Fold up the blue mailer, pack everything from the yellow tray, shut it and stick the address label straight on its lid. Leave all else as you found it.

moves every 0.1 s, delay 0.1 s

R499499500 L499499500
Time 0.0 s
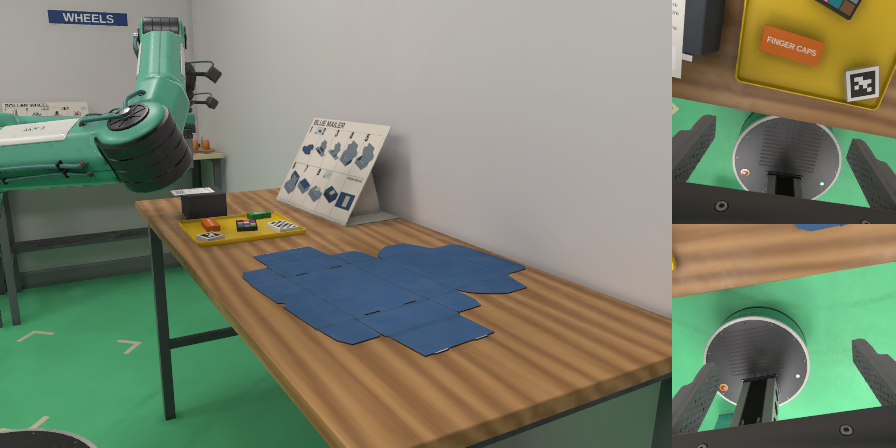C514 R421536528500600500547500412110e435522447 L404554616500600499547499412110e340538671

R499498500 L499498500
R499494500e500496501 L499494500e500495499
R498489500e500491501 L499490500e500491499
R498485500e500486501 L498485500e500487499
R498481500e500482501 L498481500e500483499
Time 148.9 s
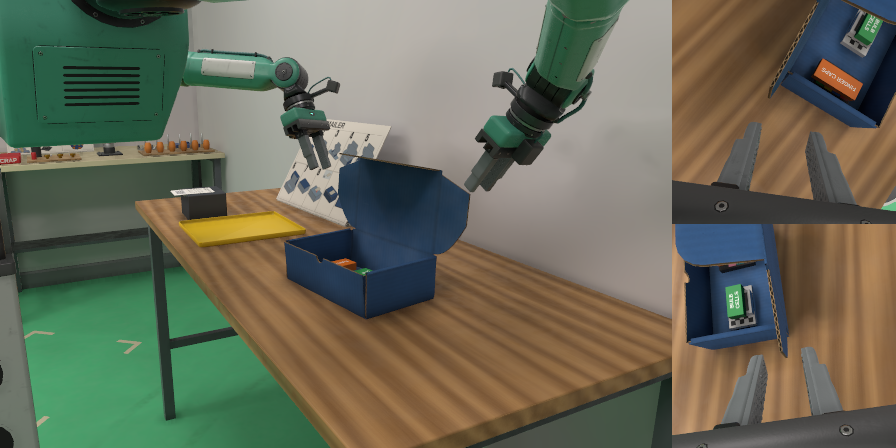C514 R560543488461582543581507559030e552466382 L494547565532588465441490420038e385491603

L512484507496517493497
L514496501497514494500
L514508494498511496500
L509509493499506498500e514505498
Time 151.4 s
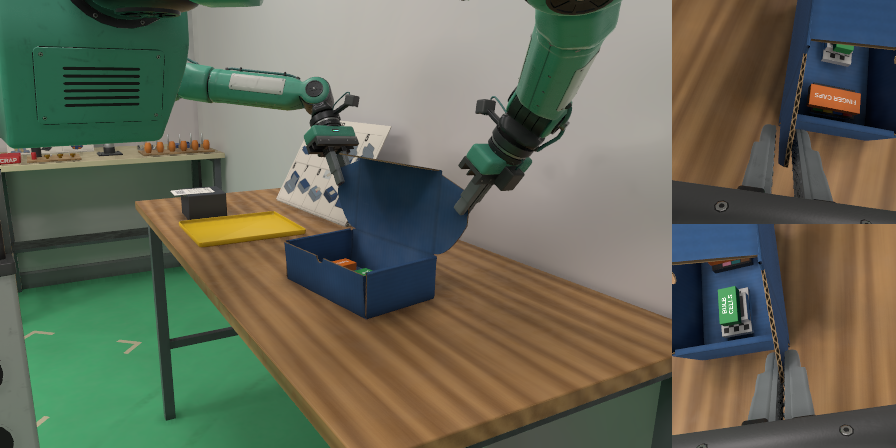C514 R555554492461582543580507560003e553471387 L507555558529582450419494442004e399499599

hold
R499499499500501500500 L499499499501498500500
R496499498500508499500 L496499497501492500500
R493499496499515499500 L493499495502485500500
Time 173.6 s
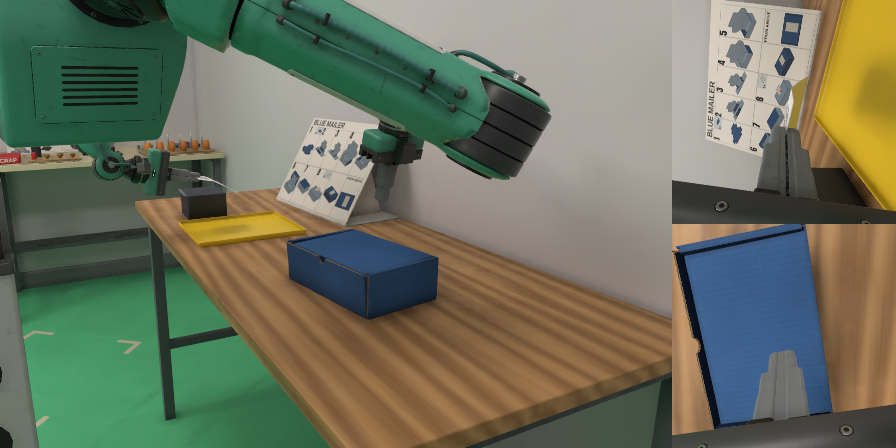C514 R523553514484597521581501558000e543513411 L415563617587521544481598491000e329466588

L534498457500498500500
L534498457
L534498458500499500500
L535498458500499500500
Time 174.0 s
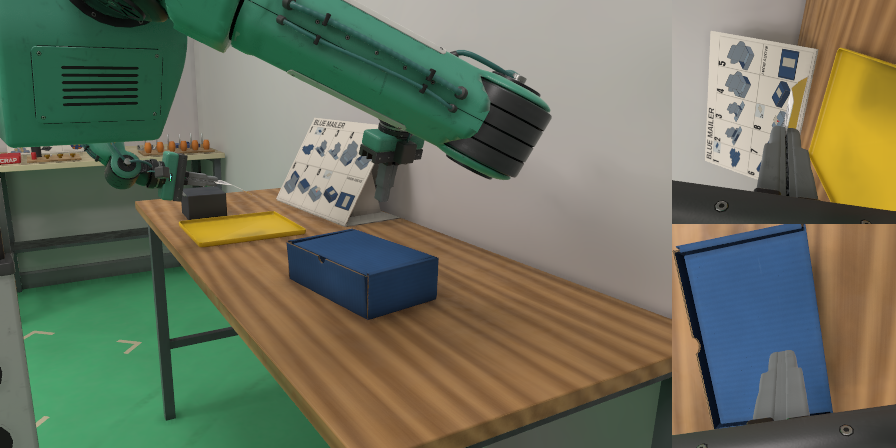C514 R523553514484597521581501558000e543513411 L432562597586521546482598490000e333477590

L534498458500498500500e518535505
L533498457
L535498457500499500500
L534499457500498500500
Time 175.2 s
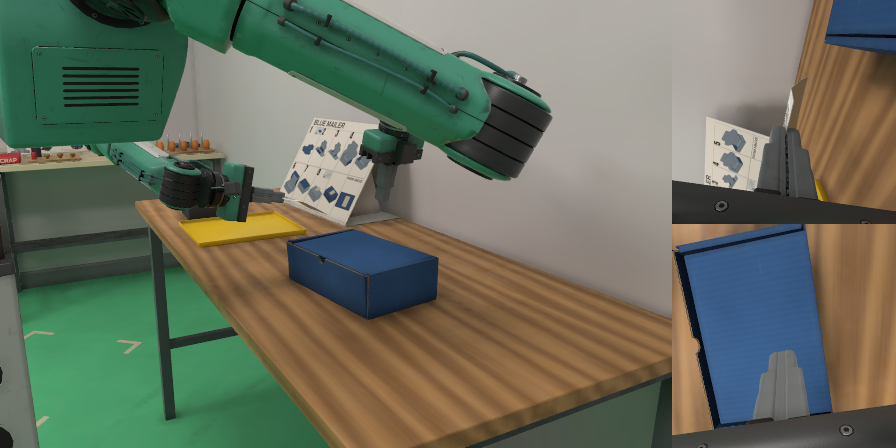C514 R523553514485597521581501558000e543513411 L477560542582521553482598489000e374534580

L534498457500498499500e546535469
L534498458500498500500e546531466
L534498458e546527464
L533499458500499500500e543523463
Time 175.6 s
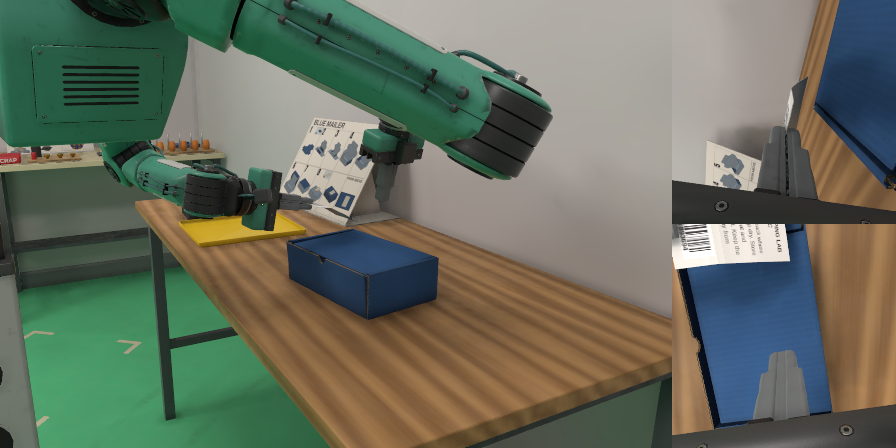C514 R523553514484597521581501558000e543513411 L491560526581520555483598488000e389545570

L531501459500498500500e541519461
L524508464e532515466
L515518471
L505527481500500500500
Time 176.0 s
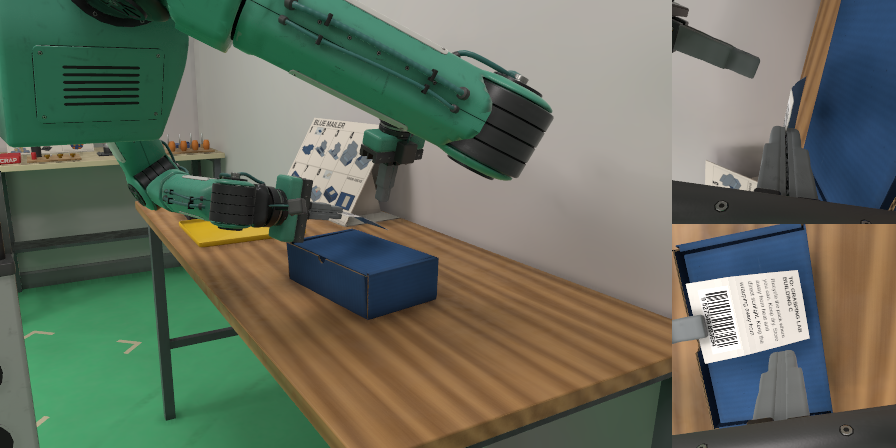C514 R523554514484597521581501558000e543513411 L504561509580520557483598488000e406554554

L497530490
L494524496
L496511499
hold
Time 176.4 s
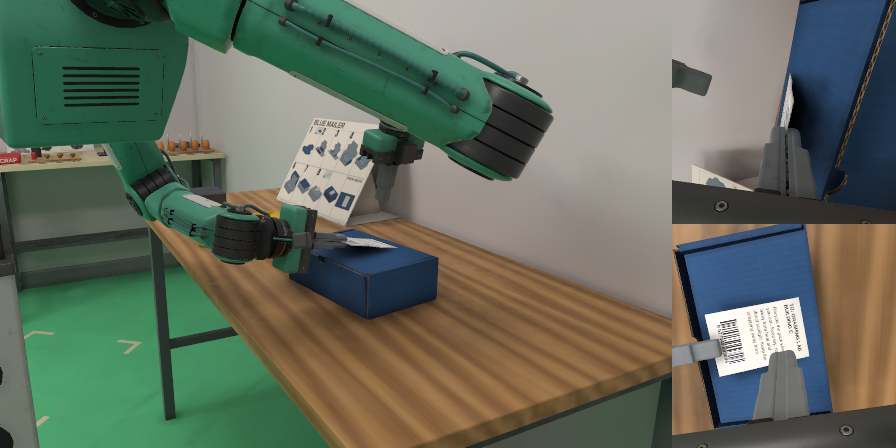C514 R523553514484597521581501558000e543513411 L505573504579520557484598488000e405558547

hold
hold
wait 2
L499500501
L499500502
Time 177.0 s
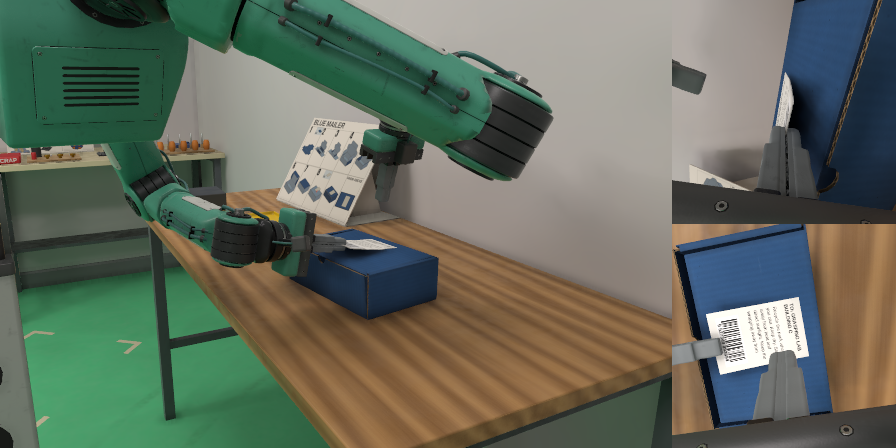C514 R523553514484597521581501558000e543513411 L505574504580521557483598488000e405558547

hold
hold
hold
R498516503495500496500
R496533506489500492500
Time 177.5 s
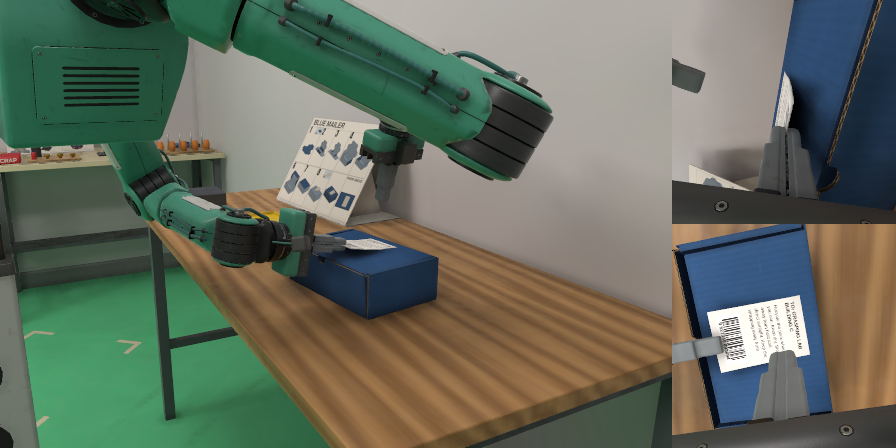C514 R523553514484597521581501558000e543513411 L505574505580521557483598488000e405557548

R495540508487500490500
R496538508488500490500
R497529505492500493500
R498520501496500497500
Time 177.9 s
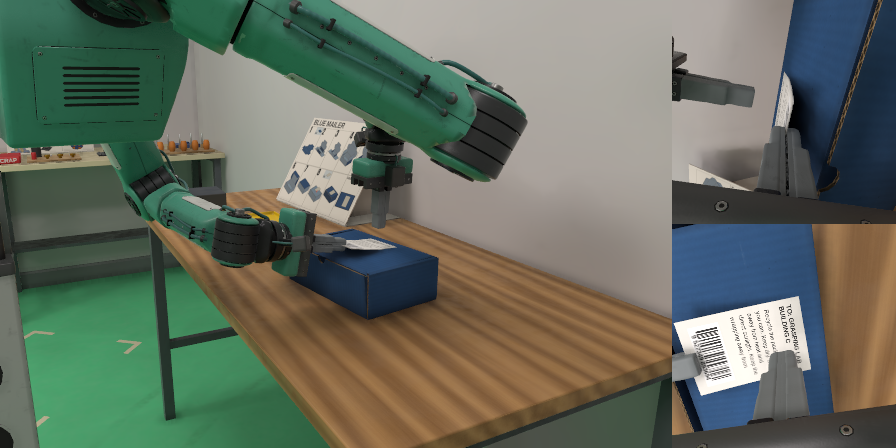C514 R522569517497600504581500558000e539515423 L505574505579521557483598488000e405557548

R499515499
R499512499
R499507499
L499500499500500500514
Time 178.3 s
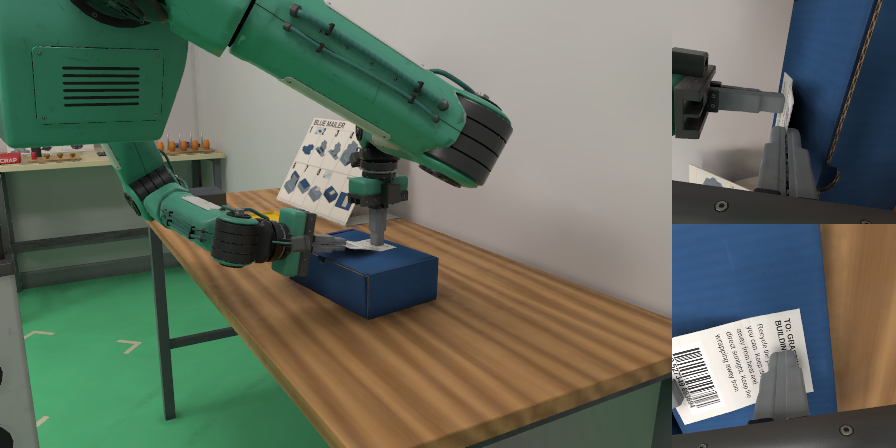C514 R522577517500600500581500558000e537518426 L505574505580521557483598488000e405557548

L499500499500500500510
hold
L500499500
L498499499
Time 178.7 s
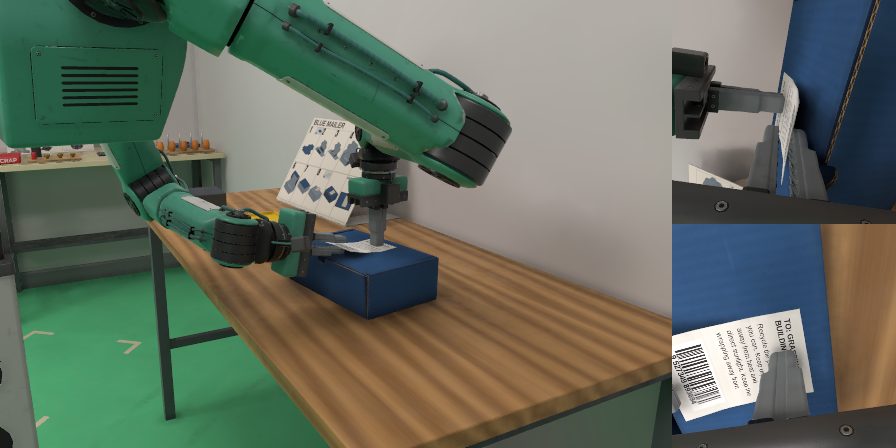C514 R522577517500600500581500558000e537518426 L504574504580521557483598488010e405557547

L491497494e499500500
R499504499500500500500 L482495488e496502497
L475491482e492504494
R499503500 L469488481500500500510e489506493
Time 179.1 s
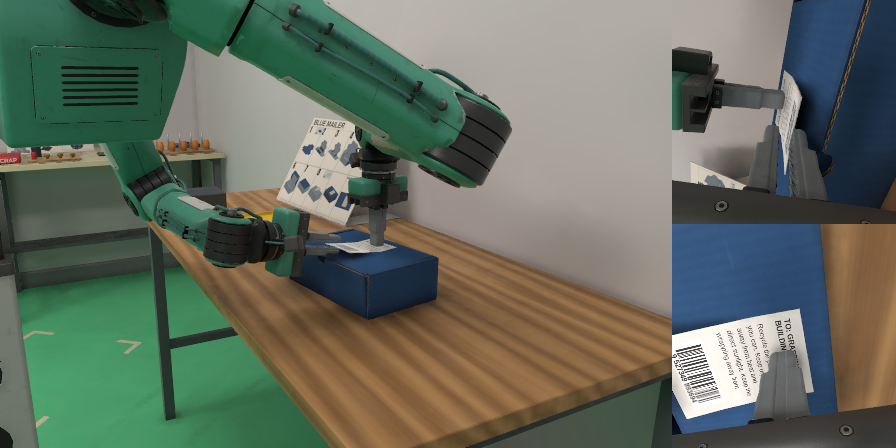C514 R522577517500600500581500558000e537518426 L501573502580521557483598488010e404558547

R499497500 L465486491e483503501
R499491500500500500519 L461487504500500500523e476498511
R499486500 L461491518e471492522
R496487497 L463495528501500499517e468486530
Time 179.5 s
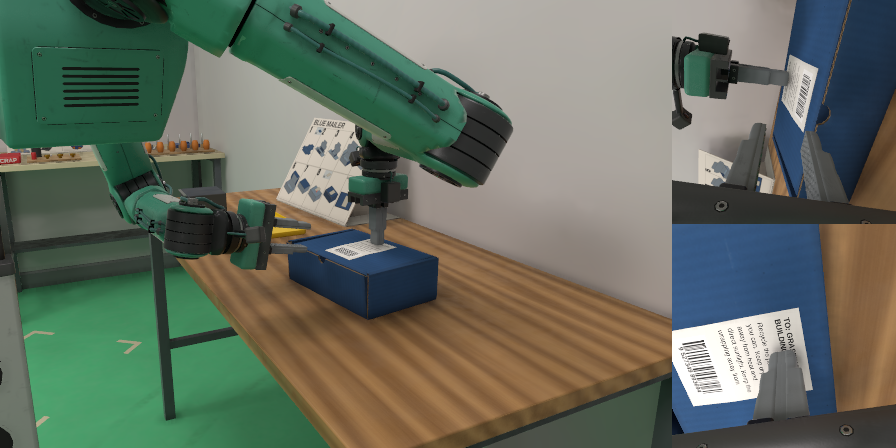C514 R522575517500600500581500558006e538517426 L486568498580521557483598488037e396559548

R483492488 L464496532e466482533
R471498480 L464497533500499500516e466479532
R478506484 L464497532e465477531
R491511493 L467497530e467475529
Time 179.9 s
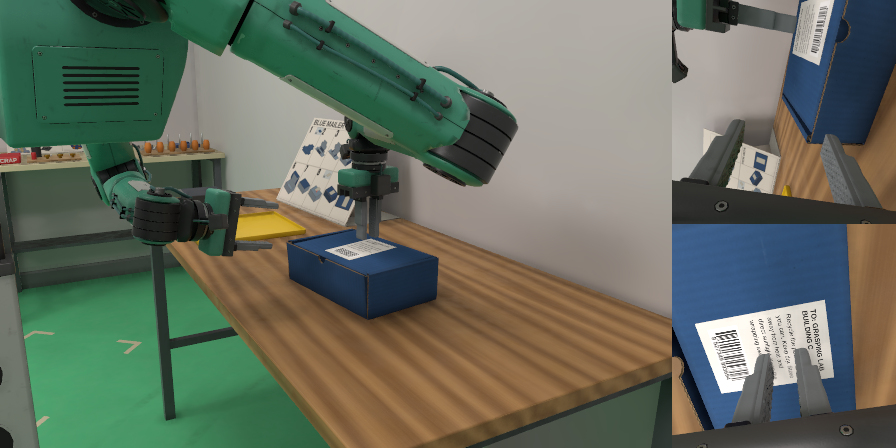C514 R514572512500600500581500558019e538518422 L468566513580521557483598488070e377549565

R499513499 L480498519
R500513500
R500508499
R499503498
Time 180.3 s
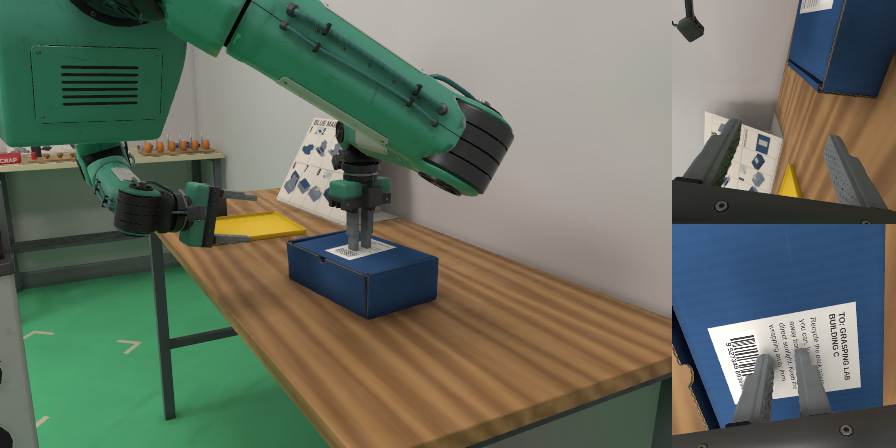C514 R513577512500600500581500558019e537520422 L461565520580521557483598488070e372545569

R500498498
R500491498499500501481
R500486499 L499499499
R496486497
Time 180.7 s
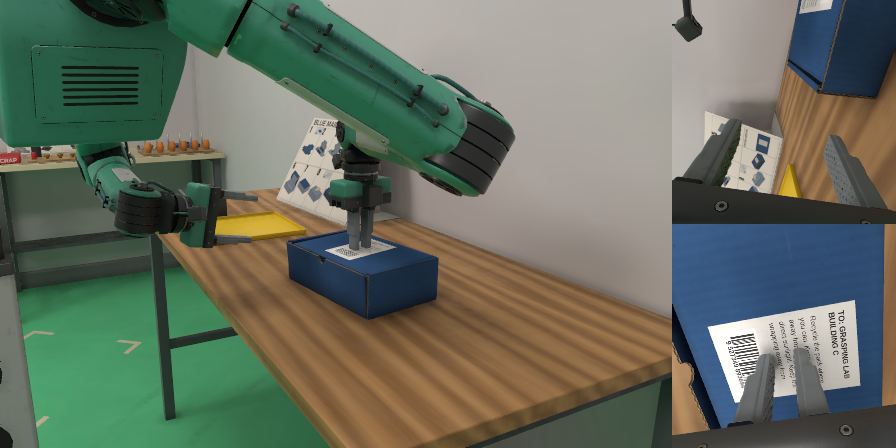C514 R513575512500600500581500558000e538519422 L461566520579521557483598488070e372545569

R482492487
R470497478
R477505483
R492511493e499504497
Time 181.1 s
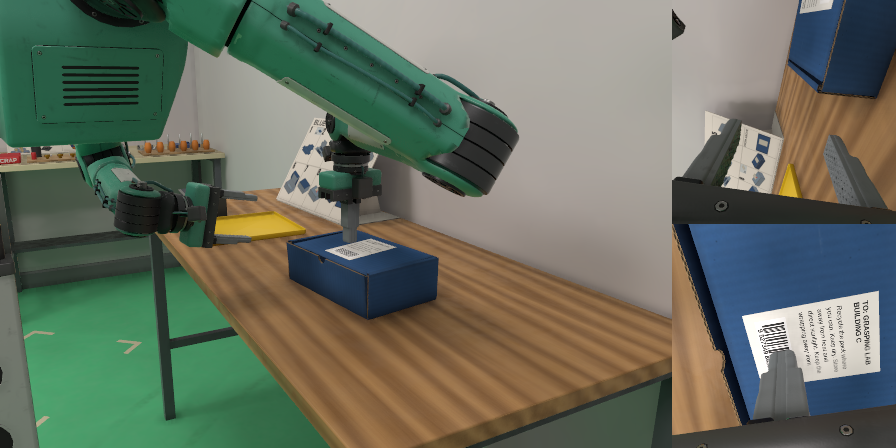C514 R507572507500600500581500558000e538520420 L461566520579521557483598488070e372545569

R499514499500500500500e499503499
R500513500
R499508499
hold
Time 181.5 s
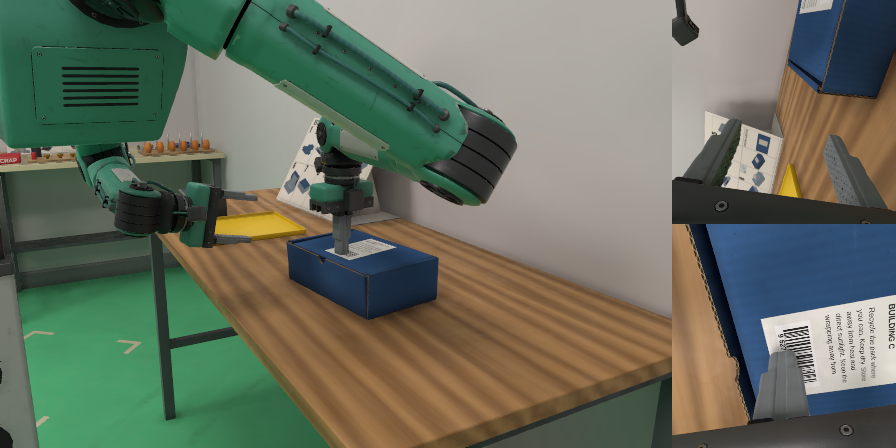C514 R505577505500600500581500558000e537522419 L461565520579521557483598488070e372545569

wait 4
L500499499
hold
L500500499
L500500499
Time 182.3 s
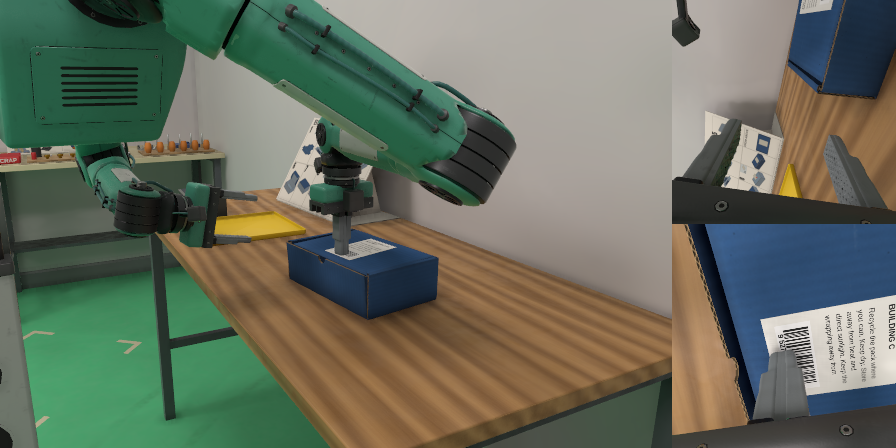C514 R505577505500600500581500558000e537522419 L461566520579521557483598488070e372545569

hold
R499503499
R499497499
R500488498500500500514
R503470496501500501507
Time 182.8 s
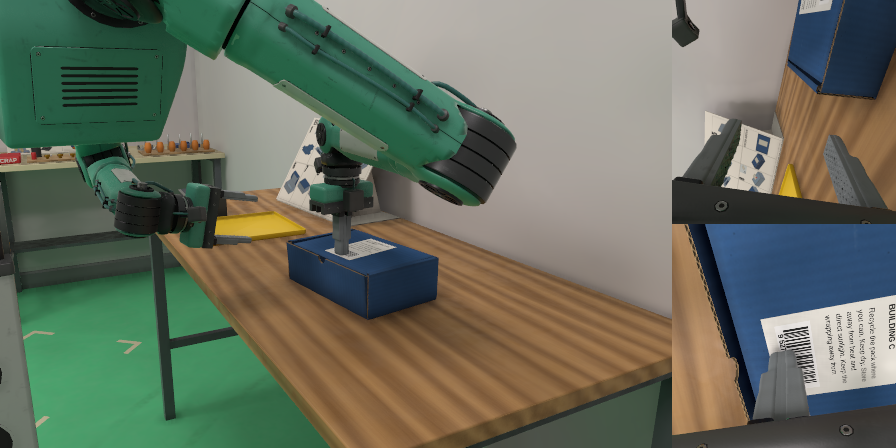C514 R505577505500600500581500558000e537522419 L461566520579521557483598488070e372545569

R508459491503500501510
R517463480507500503500
R527475470509500504531
R532481465511499505500
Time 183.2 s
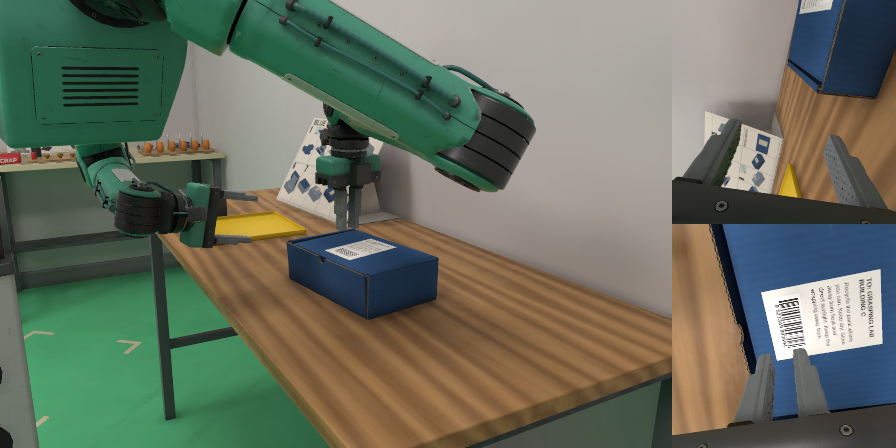C514 R508563501498600505581499558021e541516411 L461566520579521557483598488070e372545569

R532482465511499505517
R531483465511500505500
R531483466511500505517
R531483466511499504500e493479440
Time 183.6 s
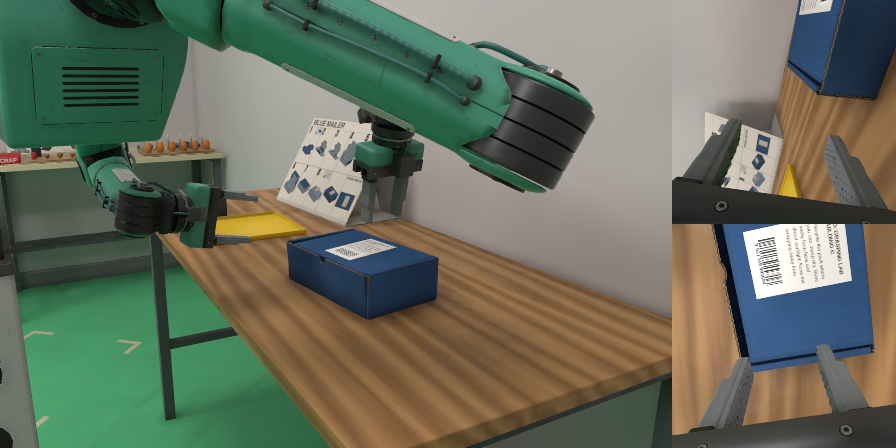C514 R522555486491597522581495558054e543511384 L461566520579521557483598488070e372545569

R528484468510499504500
R518489480507500503500
R506496493
hold
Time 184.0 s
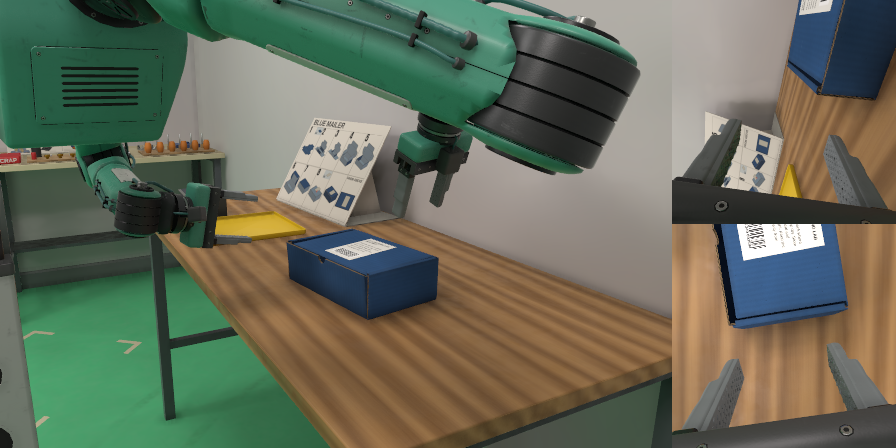C514 R534549474485592535581491558071e540503362 L461566519579521557483598488070e372545569

hold
hold
hold
hold
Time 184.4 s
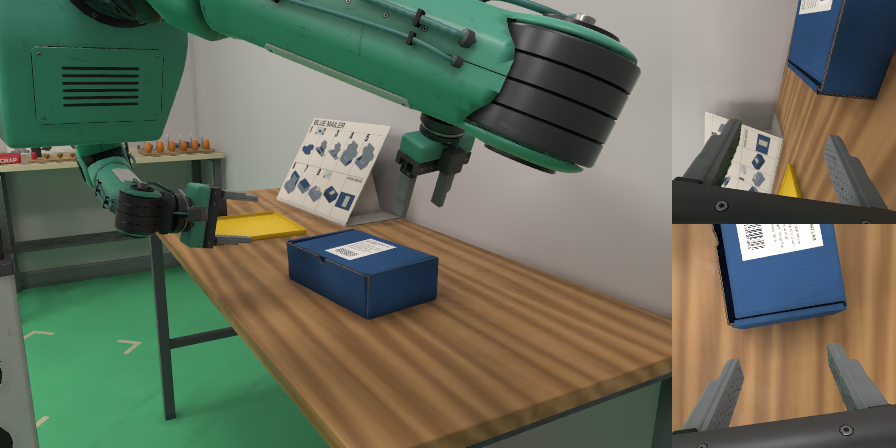C514 R534549474485592535581491558071e540503362 L461566520579521557483598488070e372545569

hold
hold
hold
hold
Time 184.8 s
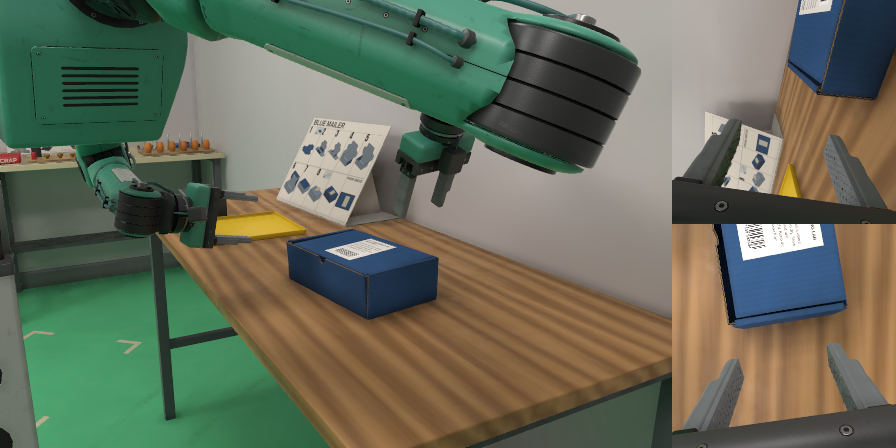C514 R534549474485592535581491558071e540503362 L461566520579521557483598488070e372545569

hold
hold
hold
hold
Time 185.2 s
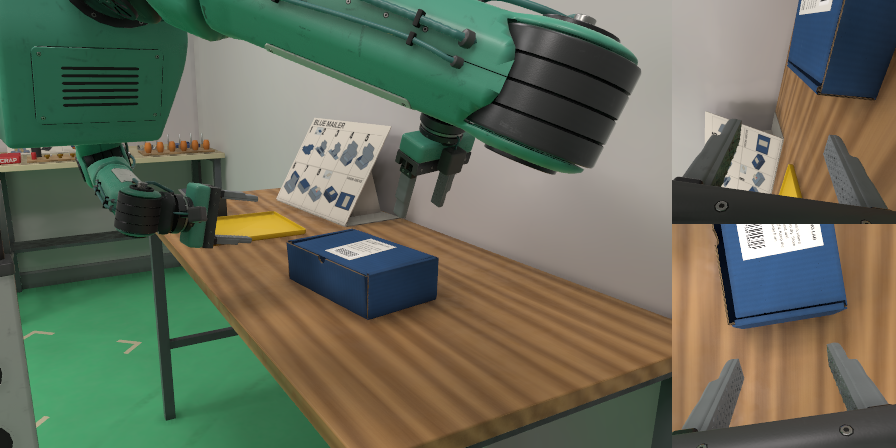C514 R534549474485592535581491558071e540503362 L461566520579521557483598488070e372545569

done
